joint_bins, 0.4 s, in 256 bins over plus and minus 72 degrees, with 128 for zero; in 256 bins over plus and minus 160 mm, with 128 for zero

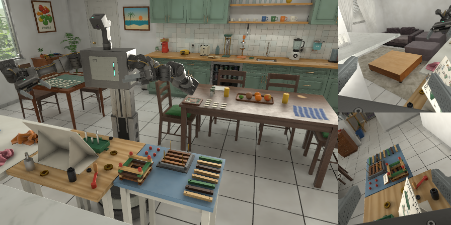R joints 69 47 -44 98 -62 27 -101, 569 -162 483, 13 92 -37, 96 -21 -20, 110. L joints 28 68 5 116 -46 24 -118, 519 339 570, 56 -83 -7, -78 -50 -37, 110. Torso joints 913. Base. Camera 1569 828 880, -89 -22 -40, -24 97 -1

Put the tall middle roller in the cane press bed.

147 122 89 108 129 131 110 255 128 128 128 128 128 128 128 255 129 128 128 128
